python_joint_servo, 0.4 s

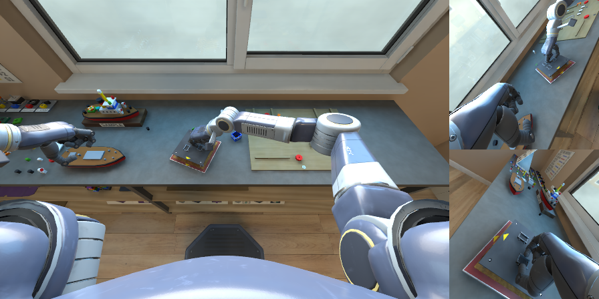R joints 11 71 -98 73 81 -39 -9, 487 107 40, -2 3 -100, 35 94 2, 7, tips 18 32 107, 18 64 108, 6 45 63, -10 42 56, -22 42 51. L joints 102 64 -59 106 92 -94 -31, 344 420 232, 0 -1 -100, -88 48 0, 21, tips 17 -22 107, 17 -72 108, 6 -43 74, -10 -40 66, -21 -39 60. Torso joints 562. Base. Head 0 57. Camera 103 2 630, 54 0 -84, 0 -100 0
right.servo_j([0.198, 1.236, -1.708, 1.269, 1.409, -0.688, -0.150])
right.gripper.move(0.007)
right.move_thumb(0.018, 0.032, 0.107)
right.move_index(0.018, 0.064, 0.108)
right.move_middle(0.006, 0.045, 0.063)
right.move_ring(-0.010, 0.042, 0.056)
right.move_little(-0.022, 0.042, 0.051)
left.servo_j([1.783, 1.121, -1.025, 1.856, 1.605, -1.638, -0.535])
left.gripper.move(0.021)
left.move_thumb(0.017, -0.022, 0.107)
left.move_index(0.017, -0.072, 0.108)
left.move_middle(0.006, -0.043, 0.074)
left.move_ring(-0.010, -0.040, 0.066)
left.move_little(-0.021, -0.039, 0.060)
torso.move(0.562)
base.move(0.000, 0.000, 0.000)
head.move(0.000, 1.000)

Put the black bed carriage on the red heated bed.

right.servo_j([0.199, 1.227, -1.710, 1.263, 1.406, -0.682, -0.156])
right.gripper.move(0.000)
right.move_thumb(0.022, 0.061, 0.085)
right.move_index(0.025, 0.033, 0.083)
right.move_ring(-0.010, 0.041, 0.057)
left.move_middle(0.006, -0.043, 0.075)
left.move_ring(-0.010, -0.041, 0.067)
left.move_little(-0.021, -0.038, 0.059)
